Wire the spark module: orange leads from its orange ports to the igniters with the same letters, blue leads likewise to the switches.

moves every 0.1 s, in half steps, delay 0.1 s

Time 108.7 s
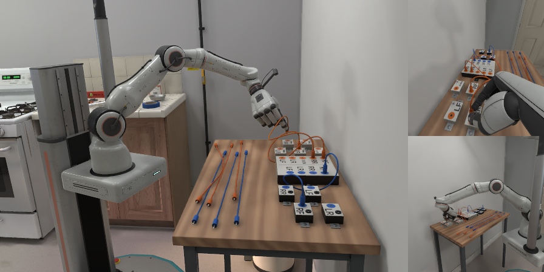C516 R581606609558581490480502402000t521553676i523580677m510564589r486561579l469560572e463524597

R497512499i502489496
Rt501513496i502487496
Rt501508498i502491498
Rt501504499i501495499
hold
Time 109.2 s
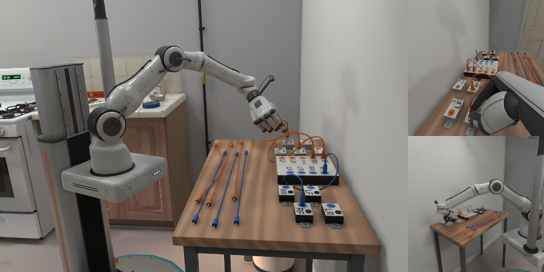C516 R581609609560579489483500401000t521553676i523580678m510564589r486561579l469560572e462524597

Rm500499501r499500500
R497502497502500499500t500506498i500493498
R497508497503500497500
R497510497t500508498i501492498m499501500
R497510499
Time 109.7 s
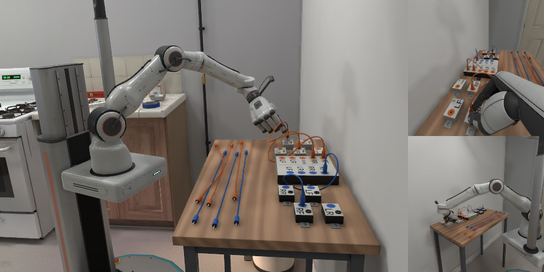C516 R581611609561578490483501401000t521553676i523580678m510563590r485561579l469560572e462524597

R497506499t501508498
R497506499t501509498i502490497
R497510499t501511497i502488496
R497516499t500513496i502487495
R497516499t500514495i502485494
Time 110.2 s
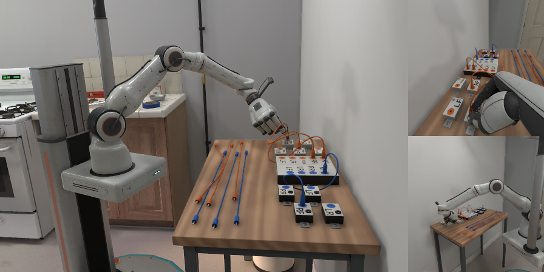C516 R581612609562578490483501401000t522553676i523580678m509564589r485561579l469560572e463524597

R499514498t500516494i502484494
Rt500518494i502483494
Ri503483494m500500499
Rt500517494
Rt502523491i504477490m500499500
